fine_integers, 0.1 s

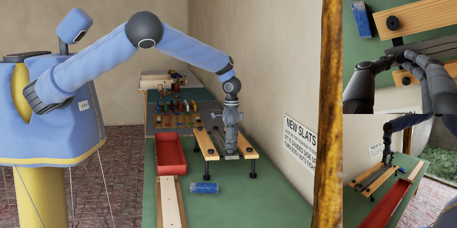R 815 -63 139, -1 1 -100, 0 100 1, 16, tips 0 -20 176, 15 20 177, -15 16 177. Base. Camera 925 -1608 650, -22 95 -23, 97 22 -3
81495,-6296,13877,34,-31321,-105,1606,0,-2050,17591,1517,1964,17721,-1517,1649,17704,0,0,0

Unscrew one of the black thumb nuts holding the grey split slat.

81503,-6189,13928,6421,-30724,-99,108,0,-845,17137,1517,934,17355,-1517,708,17341,2,4,-2
